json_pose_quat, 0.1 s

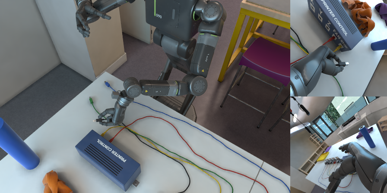R 439 -66 427, -4 98 -18, 99 6 9, 96, tips 15 -12 123, 21 106 124, 4 106 125, -13 107 122, -28 104 102. L 625 60 64, 48 -73 -49, -44 -68 59, 3, tips 15 -33 125, 16 -57 126, 7 -44 65, -10 -43 57, -22 -41 52. Base. Camera 914 599 953, -46 -42 -78, -64 76 -3
{"right": {"position": [0.439, -0.066, 0.427], "rotation": [0.442, -0.507, -0.579, -0.462], "gripper": 0.096, "thumb": [0.015, -0.012, 0.123], "index": [0.021, 0.106, 0.124], "middle": [0.004, 0.106, 0.125], "ring": [-0.013, 0.107, 0.122], "little": [-0.028, 0.104, 0.102]}, "left": {"position": [0.625, 0.060, 0.064], "rotation": [0.384, 0.856, -0.110, 0.328], "gripper": 0.003, "thumb": [0.015, -0.033, 0.125], "index": [0.016, -0.057, 0.126], "middle": [0.007, -0.044, 0.065], "ring": [-0.010, -0.043, 0.057], "little": [-0.022, -0.041, 0.052]}, "base": [0.000, 0.000, 0.000]}

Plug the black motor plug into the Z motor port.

{"right": {"rotation": [0.441, -0.507, -0.579, -0.462]}, "left": {"position": [0.618, 0.089, 0.066], "rotation": [0.439, 0.839, -0.033, 0.320], "gripper": 0.000, "thumb": [0.015, -0.041, 0.123], "index": [0.017, -0.049, 0.123], "ring": [-0.010, -0.042, 0.057], "little": [-0.022, -0.041, 0.053]}}
